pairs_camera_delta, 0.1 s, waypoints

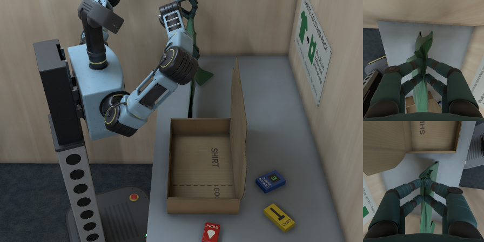R 32 -218 1665, 31 72 62, -95 23 21, 0, tips 19 -9 129, 19 7 128, -19 8 129, -19 -8 129. L 36 -475 1960, 31 72 62, 95 -23 -21, 1, tips 19 10 129, 19 -7 128, -19 -8 129, -19 9 130. Base. Camera 1222, -1 -75 -66

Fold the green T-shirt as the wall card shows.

R: position x=-11 y=-13 z=-12 rotation rx=-0.1 ry=+0.8 rz=-0.9 grip=-1 thumb thumb_x=+0 thumb_y=+20 thumb_z=-11 index index_x=+0 index_y=-27 index_z=-18 middle middle_x=+0 middle_y=-29 middle_z=-19 ring ring_x=+0 ring_y=+29 ring_z=-19 | L: position x=-10 y=-13 z=-13 rotation rx=+0.0 ry=+0.8 rz=-0.8 grip=-1 thumb thumb_x=+0 thumb_y=-20 thumb_z=-11 index index_x=+0 index_y=+29 index_z=-20 middle middle_x=+0 middle_y=+30 middle_z=-20 ring ring_x=+0 ring_y=-31 ring_z=-20 | base forward=+0 left=+0 turn_left=+0.0
